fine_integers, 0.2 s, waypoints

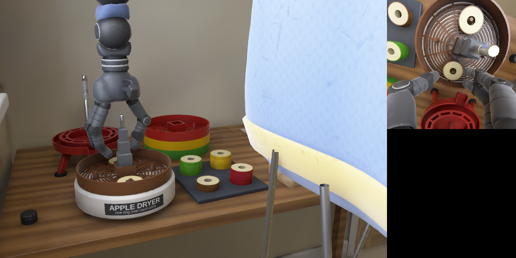R 689 154 110, 0 0 -100, -13 99 0, 55, tips 0 -39 177, 15 38 178, -15 37 178. Base. Camera -141 389 400, 85 -44 -28, -46 -89 0
68931,15427,11004,-2015,31344,20,5458,0,-3933,17658,1517,3803,17803,-1517,3747,17766,0,0,0

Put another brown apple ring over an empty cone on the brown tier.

69944,12638,14593,-3941,31290,-16,5478,0,-3960,17660,1517,3766,17786,-1517,3774,17765,0,-1,1
